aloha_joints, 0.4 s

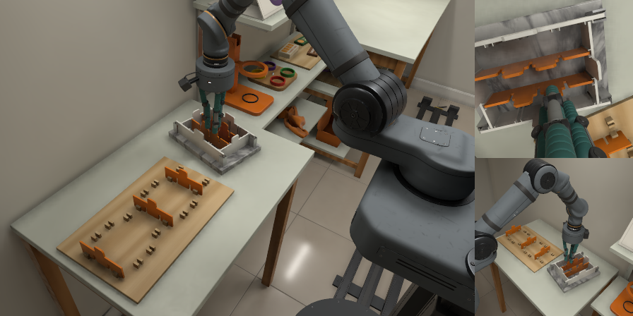R joints -3 15 45 95 -12 46 49, 613 -73 897, 0 0 -100, -95 -31 0, 19. Torso joints 795. Camera 139 644 1535, 36 -66 -66, -85 -53 7
[-0.059, 0.260, 0.792, 1.660, -0.214, 0.800, 0.854, 0.15, 0.795]

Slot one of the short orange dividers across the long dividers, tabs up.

[-0.150, 0.220, 0.707, 1.734, -0.211, 0.820, 0.884, 0.22, 0.795]
